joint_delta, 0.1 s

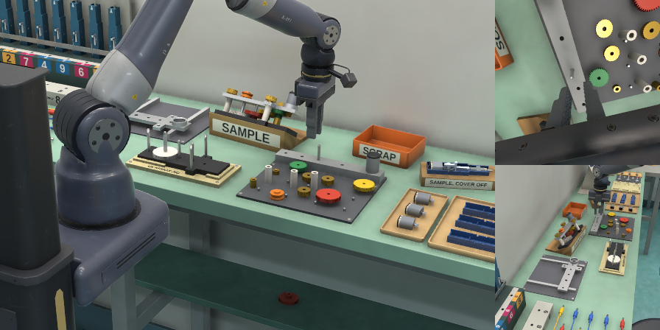R joints 30 45 73 0 63 60, 511 -257 89, -1 0 -100, -100 0 1, 20. Torso joints 561. Base. Camera -1055 -851 782, 82 39 -42, 44 -90 1

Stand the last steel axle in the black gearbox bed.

R507520480498498494500 B500500500
